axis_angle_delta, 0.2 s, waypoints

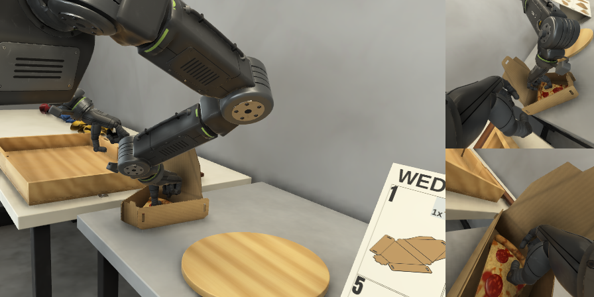R 437 19 830, 24 4 -97, 96 16 24, 17, tips 15 18 90, 15 58 92, 6 38 53, -8 36 47, -18 35 42. L 378 151 946, 16 -21 -96, -62 74 -26, 18, tips 14 -18 90, 14 -61 92, 5 -36 62, -8 -34 56, -18 -33 50. Base. Camera -243 -665 1190, 78 59 -21, 61 -79 7

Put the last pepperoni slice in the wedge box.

right position: -1.1 0.0 2.6; rotation: -0.24 0.87 0.42 2.4; gripper: 1.6; thumb: 0.1 0.2 0.0; index: 0.0 0.0 0.0; middle: 0.0 0.0 0.0; ring: 0.0 -0.1 0.1; little: 0.0 0.0 0.0
left position: 0.0 0.0 0.0; rotation: 1.00 -0.07 0.05 0.1; gripper: 1.9; thumb: 0.0 0.0 0.0; index: 0.0 0.0 0.0; middle: 0.0 0.0 -0.1; ring: 0.0 0.0 0.0; little: 0.0 0.0 -0.1
base: 0.0 0.0 0.0
